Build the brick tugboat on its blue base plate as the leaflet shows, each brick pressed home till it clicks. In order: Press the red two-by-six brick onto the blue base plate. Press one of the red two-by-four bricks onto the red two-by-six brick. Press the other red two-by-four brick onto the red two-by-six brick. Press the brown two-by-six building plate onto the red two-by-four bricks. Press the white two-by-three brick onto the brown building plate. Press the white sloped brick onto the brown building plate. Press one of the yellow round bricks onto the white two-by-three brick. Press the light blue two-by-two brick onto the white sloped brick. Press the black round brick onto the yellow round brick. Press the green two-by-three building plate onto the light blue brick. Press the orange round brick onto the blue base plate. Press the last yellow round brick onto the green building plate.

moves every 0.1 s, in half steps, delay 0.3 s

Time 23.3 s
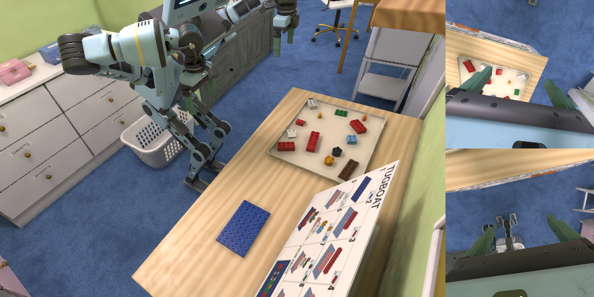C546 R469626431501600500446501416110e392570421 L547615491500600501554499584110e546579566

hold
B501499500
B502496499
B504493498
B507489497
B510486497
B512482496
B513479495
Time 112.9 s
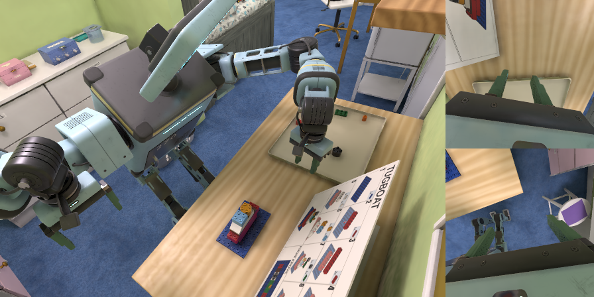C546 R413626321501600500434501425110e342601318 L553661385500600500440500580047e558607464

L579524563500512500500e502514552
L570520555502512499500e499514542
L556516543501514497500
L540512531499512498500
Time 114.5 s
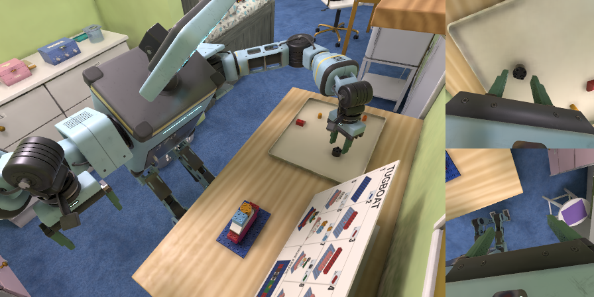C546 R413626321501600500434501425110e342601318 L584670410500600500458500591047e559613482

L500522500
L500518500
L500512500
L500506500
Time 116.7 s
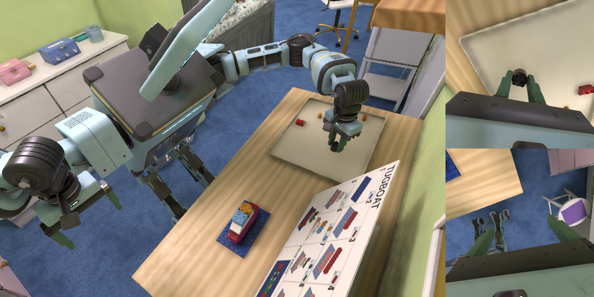C546 R413626321501600500434500425110e342601318 L576664403500600500453501588030e559609477

L410472430498482501500
L408474431501484502500e482472426
L408474431501484502500
L408476431500482500500
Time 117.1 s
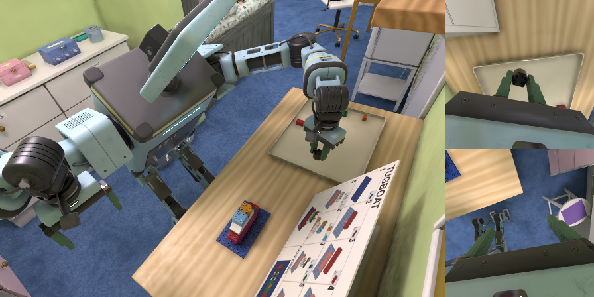C546 R414626321501600500434500425110e342601318 L556657388501600500441500581030e557605463

L408480431500482500500
L408484431498482501500
L408488431498482501500e456480422
L408492431500482500500
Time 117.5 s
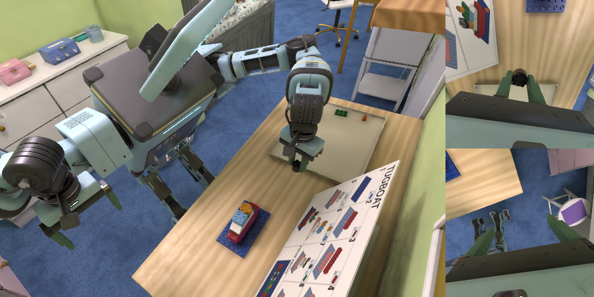C546 R413626321501600500434500425110e342601318 L535652372500600501431500572030e551599445

L410496430500484500500
L418502436498484501500
L431506449498482501500
L450508464500484500500
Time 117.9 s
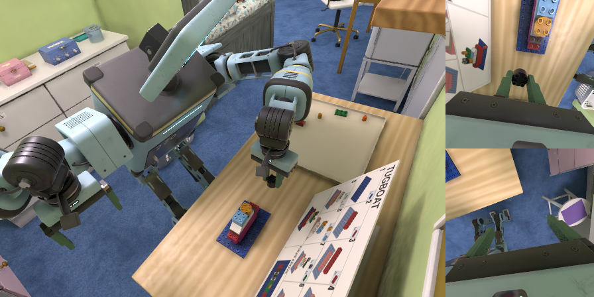C546 R413626321501600500434500425110e342601318 L515649357500600501422500562030e540596427

L469512476500490500500
L486514488498494501500
L494512496
L500508500
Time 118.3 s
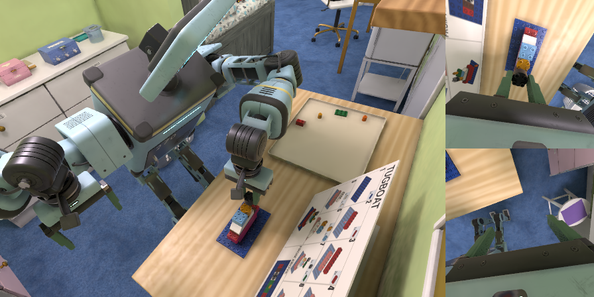C546 R413626321501600500434500425110e342601318 L501651347500600500415500552030e531597417

hold
hold
hold
hold
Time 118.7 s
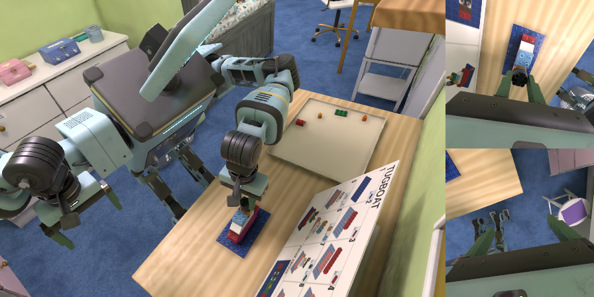C546 R413626321501600500434501425110e342601318 L500653346500600499414500551030e531598417

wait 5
L500504500
L499508498500498500500
L499510498
L500510500
L500516500
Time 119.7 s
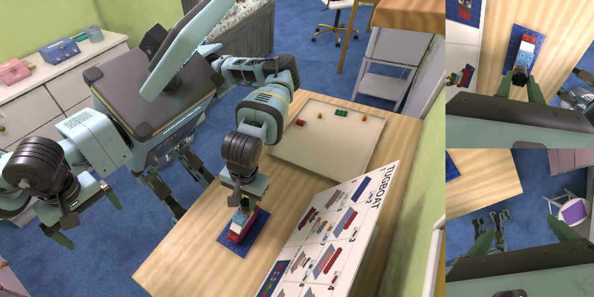C546 R413626321501600500434501425110e342601318 L500654346500600499414500550030e531598416

L500520500
L500522500
L500516500
L500508500
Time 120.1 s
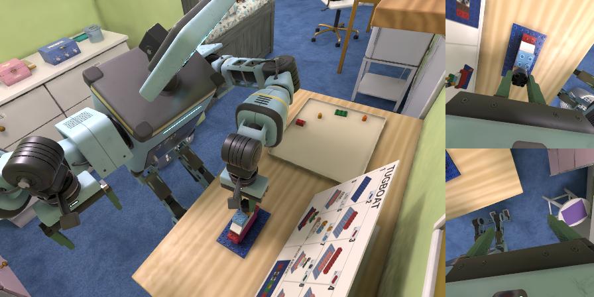C546 R413626321501600500434501425110e342601318 L500656346500600499413501550030e531599416

L500502500
L500500500
hold
hold
L501500502500500500517
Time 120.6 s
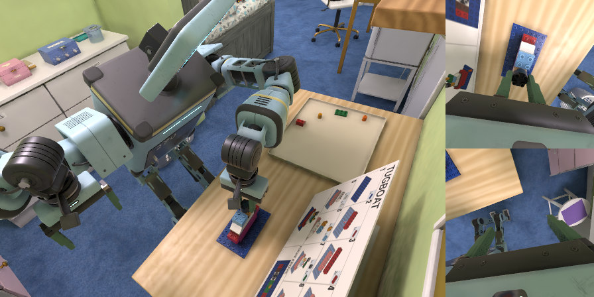C546 R414626321501600500434501425110e342601318 L500656346500600499413501550030e531599416

hold
L500500500
hold
L498490501
L500472500
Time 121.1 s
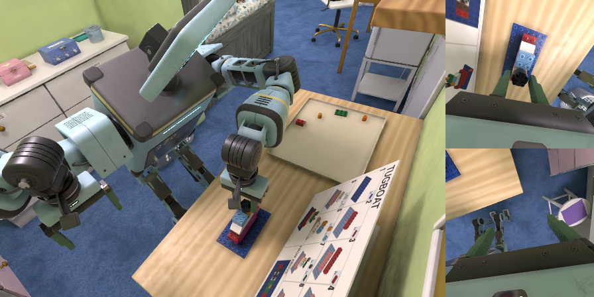C546 R413626321501600500434501425110e342601318 L500656346500600499413501550047e532599417

L510458511500496500500
L528454533500490500500
L551464559500482500500e542472558
L568484579500474500500e556476581
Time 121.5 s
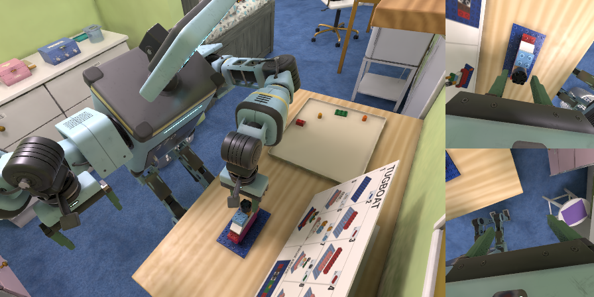C546 R413626321501600500434501425110e342601318 L500652346500600499413501550047e532597418

L577500588501468502500
L578508592503468501500
L578514592502468499500
L578516590502468499500
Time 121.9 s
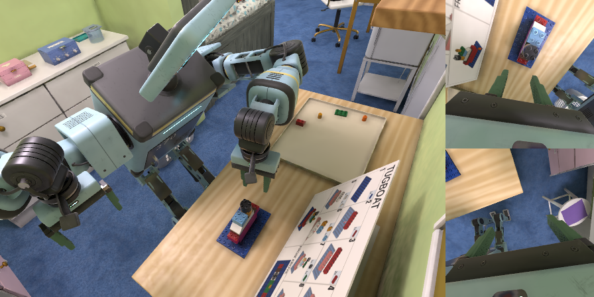C546 R413626321501600500434501425110e342601318 L512646360501600499406501535047e543592435

L578518590501468502500
L578522590501466502500e528512605
L578524590502466499500
L575520589502468499500
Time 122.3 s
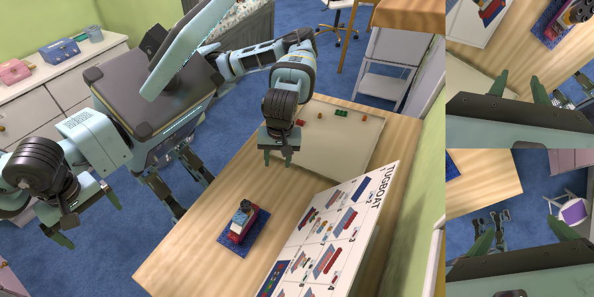C546 R413626321501600500434501425110e342601318 L530649380500600499401500511047e554595457

L575522589500468500500
L578524590500468500500
L578522590502468499500e494522590
L577522588502468499500e488520586
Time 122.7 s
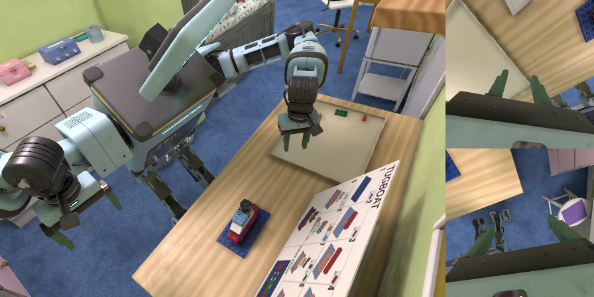C546 R413626321501600500434501425110e342601318 L547654400500600499401500486047e557600480

L577522588500468500500e484524581
L578522590500468500500
L580520590502468499500
L577522588502468499500
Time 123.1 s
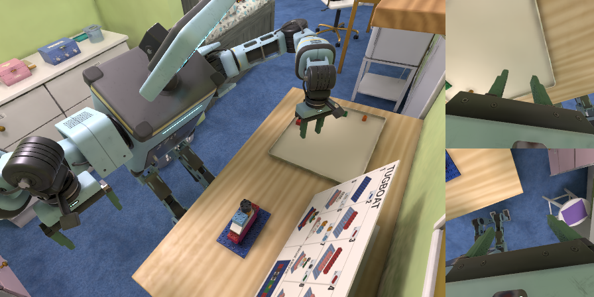C546 R413626321501600500434501425110e342601318 L564659420500600499408500462047e555606499

L577522588500468500500
L578522590500468500500
L574522585500468500500
L570520578502468499500e487508523
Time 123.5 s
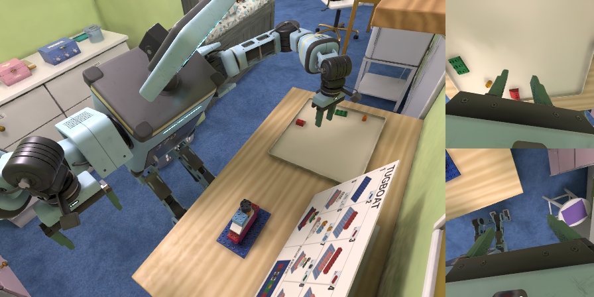C546 R413626321501600500434501425110e342601318 L581664440500600500420500440047e551612513

L560516567502468499500e489502516
L546512552499468498500
L534510539500472500500
L523506526502480499500
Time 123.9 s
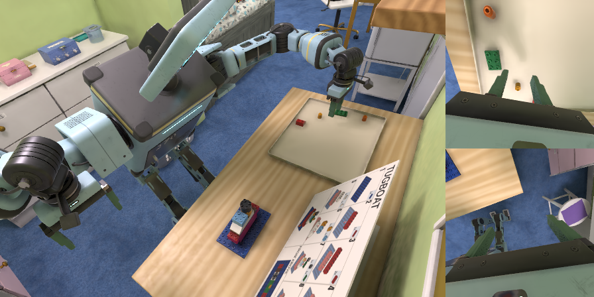C546 R414626321501600500434501425110e342601318 L597668458499600500437499422047e548614518

L511504513502488499500
hold
hold
hold
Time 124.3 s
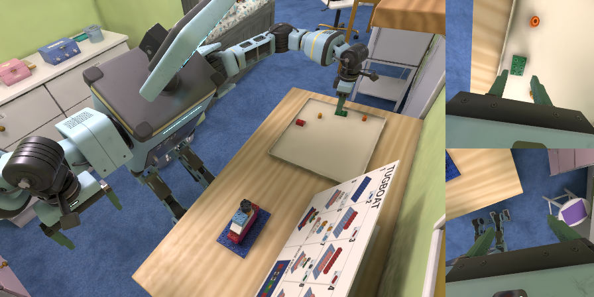C546 R414626321501600500434501425110e342601318 L603670466499600500453500412047e547615519

hold
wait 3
L502514499500500500496
L504528499
L503532501
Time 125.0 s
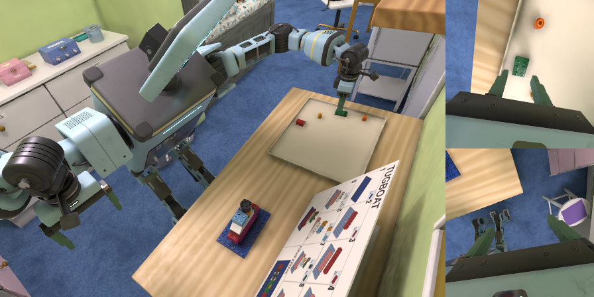C546 R413626321501600500434501425110e342601318 L603670466500600500453500411047e547615519

L501528502
L500520500
L500512500
L500506500
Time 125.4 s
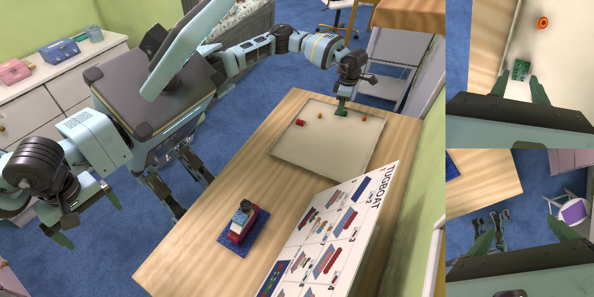C546 R414626321501600500434501425110e342601318 L604676467500600500453500411043e548617519

hold
hold
L500500500500500500460
L500500500500500500460
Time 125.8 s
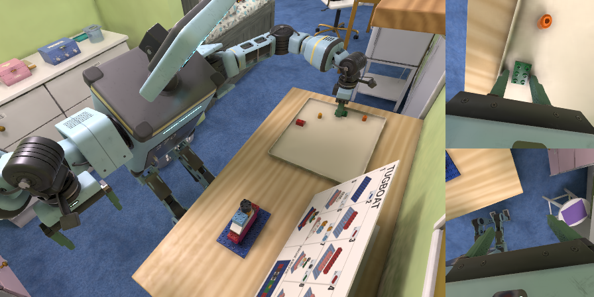C546 R413626321501600500434501425110e342601318 L604678467500600500453500412043e548617519

L500500500500500500460
hold
L500496500
L500480500
L497462497
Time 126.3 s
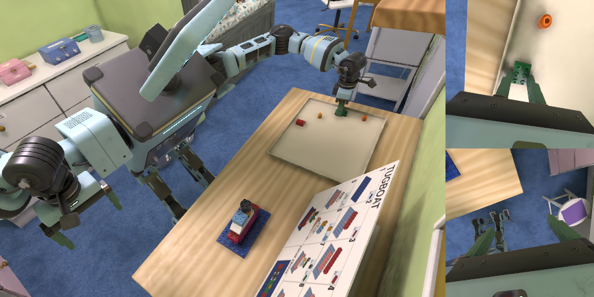C546 R413626321501600500434501425110e342601318 L604678466500600500453500412031e548617519

L482452478500506500500
L465448457500516500500
L442456433500526500500e506480485
L426470415500530500500
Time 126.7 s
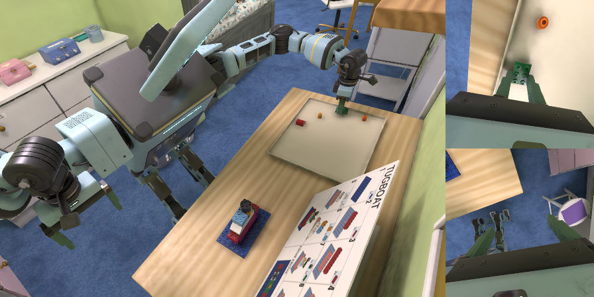C546 R414626321501600500434501425110e342601318 L603673466500600500453500412031e548616519

L419478406500532500500
L419480406501534502500
L419480406501536502500e521476449
L418480405501536502500e522470438
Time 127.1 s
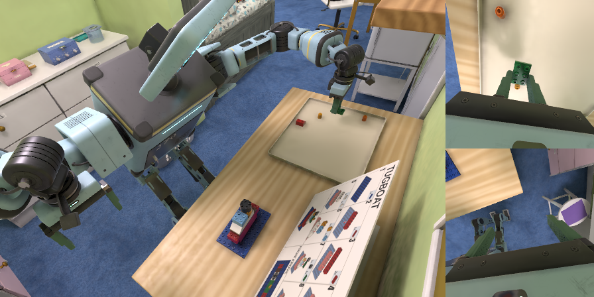C546 R413626321501600500434501425110e342601318 L590664450501600500437500423031e550612514

L419480406500534500500e520468432
L419480406498534501500
L419480406498534501500
L421480406501534502500
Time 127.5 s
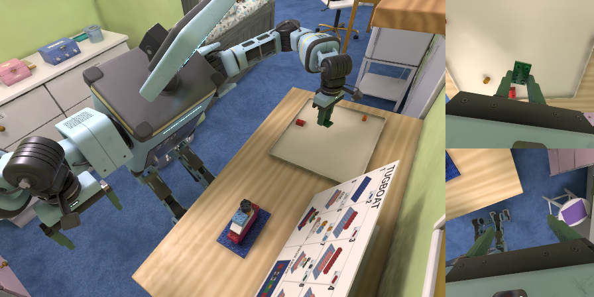C546 R413626321501600500434500425110e342601318 L572659429500600501418501442031e554606501

L421478406501534502500e506470403
L421480406500534500500e499468401
L419480406500534500500e493474395
L419480406498534501500e487480395
